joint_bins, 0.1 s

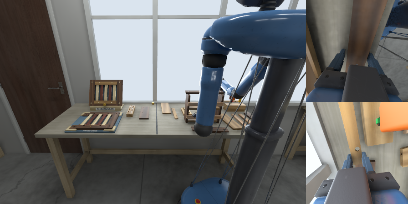R joints 19 29 73 -10 -102 90, 564 -422 82, -6 -16 -98, -93 36 0, 31. L joints -43 -17 117 0 -100 -71, 259 46 14, 0 0 -100, -91 40 0, 71. Torso joints 750. Base. Camera -490 760 648, 86 -33 -38, -35 -93 0

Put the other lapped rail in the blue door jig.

128 128 128 128 128 128 1 128 128 128 128 127 128 83 128 128 128 128
